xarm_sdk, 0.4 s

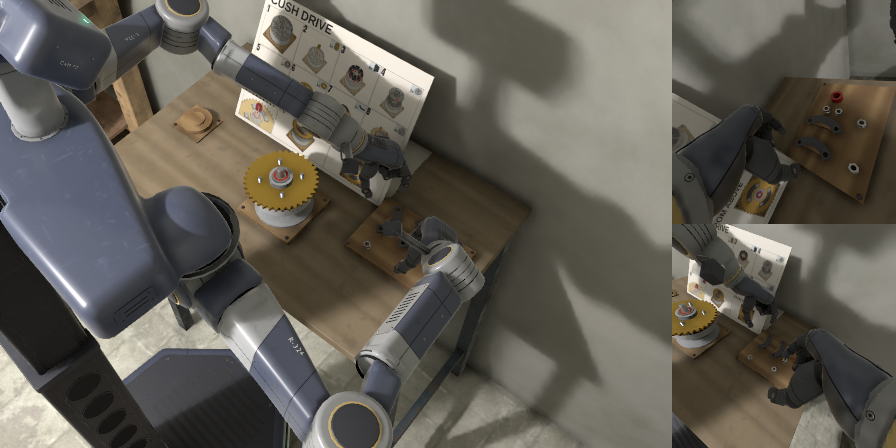R 424 -300 170, -14 41 -90, 94 34 0, 35, tips 15 12 125, 15 81 126, 7 43 74, -10 40 66, -21 39 60. L 542 -140 91, -4 -12 -99, -86 51 -2, 35, tips 15 -13 125, 16 -81 126, 6 -44 74, -10 -40 66, -22 -39 60. Base. Camera -115 -685 1226, 39 40 -83, 72 -69 0
right.set_servo_cartesian([424.0, -300.4, 170.2, 179.7, -25.8, 110.0])
right.set_gripper_position(310)
right.move_thumb(15.1, 12.3, 124.6)
right.move_index(15.2, 81.3, 125.6)
right.move_middle(6.5, 43.3, 74.3)
right.move_ring(-10.2, 40.2, 65.8)
right.move_little(-21.1, 38.6, 59.9)
left.set_servo_cartesian([541.5, -140.5, 90.7, -178.6, -6.9, -121.0])
left.set_gripper_position(308)
left.move_thumb(15.3, -12.6, 124.5)
left.move_index(15.7, -81.1, 125.9)
left.move_middle(6.1, -43.7, 74.3)
left.move_ring(-9.7, -40.2, 66.1)
left.move_little(-21.5, -39.0, 59.8)
base.move(0.0, 0.0, 0.0)

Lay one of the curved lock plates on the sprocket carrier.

right.set_servo_cartesian([429.8, -322.1, 164.9, 180.1, -24.9, 116.8])
right.set_gripper_position(308)
right.move_thumb(15.3, 12.0, 125.0)
right.move_middle(6.5, 43.3, 74.4)
right.move_ring(-10.3, 40.1, 65.8)
right.move_little(-20.8, 38.6, 59.8)
left.set_servo_cartesian([565.9, -207.2, 58.1, -178.3, -0.5, -123.0])
left.set_gripper_position(309)
left.move_thumb(15.0, -12.9, 124.5)
left.move_index(15.7, -81.3, 125.9)
left.move_middle(6.1, -43.7, 74.4)
left.move_little(-21.4, -39.0, 59.9)
base.move(-0.1, 0.0, 0.0)
